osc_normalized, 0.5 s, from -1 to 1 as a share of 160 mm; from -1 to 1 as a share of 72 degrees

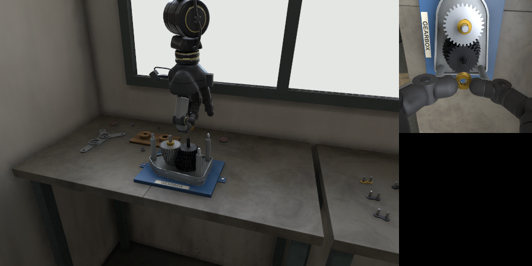R 555 245 161, 5 3 -100, 83 55 6, 13, tips 0 -21 158, 30 96 176, 0 15 160, -30 107 171. Camera 147 -300 463, 57 70 -43, 78 -63 1

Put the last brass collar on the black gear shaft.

[-0.006, 0.018, -0.005, 0.000, 0.000, 0.000, 1.00, 0.000, 0.000, 0.000, 0.000, 0.000, 0.000, 0.000, 0.000, 0.000, 0.000, 0.000, 0.000]
